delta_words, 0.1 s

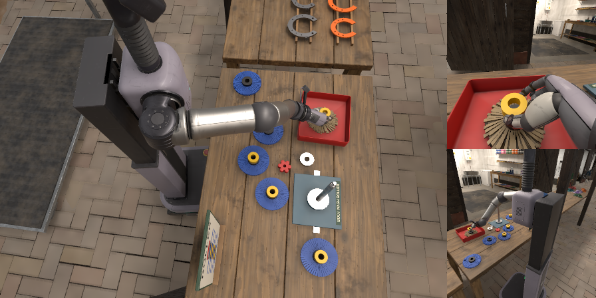R 329 1073 576, 48 70 53, 74 0 -67, 23, tips 13 14 105, 13 62 105, 6 36 56, -9 34 50. Base. Camera 1141, -7 92 37, 100 8 0

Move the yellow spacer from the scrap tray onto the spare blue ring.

R left 33 up 27 away 16 ccw 4 close 14t501517497i502484497m500500498r500501498 B500500500
